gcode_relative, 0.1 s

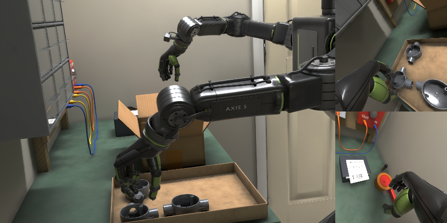R 520 -355 196, -1 1 -100, 70 -71 -1, 50, tips 15 14 124, 21 79 125, 4 79 125, -12 80 122, -28 82 109. L 620 436 86, 0 0 -100, -86 51 0, 33, tips 15 -23 124, 24 -71 126, 7 -71 126, -10 -40 66, -21 -39 60. Base. Camera 559 1201 450, -1 -97 -24, -100 3 -8

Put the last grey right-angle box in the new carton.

T1 G91 G1 X0.0 Y0.0 Z0.0 A0.0 B0.0 C0.0 S50.2
T2 G91 G1 X-0.4 Y-0.5 Z-1.5 A0.0 B0.0 C0.0 S29.4
T2 M100 (thumb) 0.0 -3.8 0.0
T2 M100 (index) 0.0 3.2 0.0
T2 M100 (middle) 0.0 3.9 0.5
